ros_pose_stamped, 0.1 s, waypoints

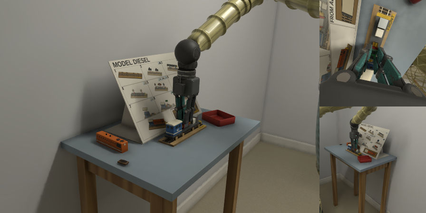R 575 -257 68, 0 0 -100, -98 21 0, 16. Camera 268 616 395, 40 -86 -30, -90 -43 1
pose: {position: {x: 0.5750, y: -0.2568, z: 0.0683}, orientation: {x: 0.628, y: -0.778, z: 0.002, w: 0.002}}
gripper: {position: 0.0161}

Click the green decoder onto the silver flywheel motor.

pose: {position: {x: 0.5754, y: -0.2573, z: 0.0756}, orientation: {x: 0.629, y: -0.777, z: -0.001, w: 0.002}}
gripper: {position: 0.0253}
